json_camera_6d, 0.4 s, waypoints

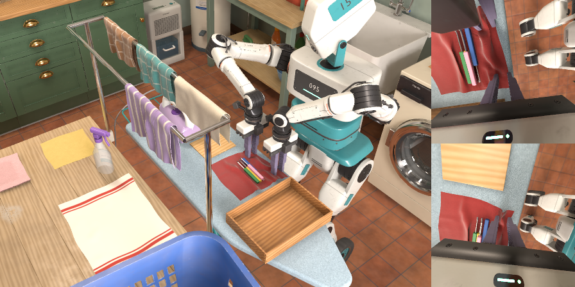R 142 35 1799, 1 75 66, 79 -41 46, 23. L 238 101 1722, 1 75 66, 82 -38 42, 25. Base. Camera 2102, -1 -76 -66
{"right": {"position": [0.142, 0.035, 1.799], "rotation": [-0.614, -0.518, 0.595, 0.789, -0.408, 0.459], "gripper": 0.023}, "left": {"position": [0.238, 0.101, 1.722], "rotation": [-0.571, -0.535, 0.623, 0.821, -0.382, 0.424], "gripper": 0.025}, "base": [0.000, 0.000, 0.000]}

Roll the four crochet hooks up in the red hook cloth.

{"right": {"position": [0.143, 0.036, 1.800], "rotation": [-0.614, -0.517, 0.596, 0.789, -0.408, 0.460], "gripper": 0.023}, "left": {"position": [0.239, 0.103, 1.723], "rotation": [-0.571, -0.534, 0.623, 0.821, -0.383, 0.424], "gripper": 0.025}, "base": [0.000, 0.000, 0.000]}
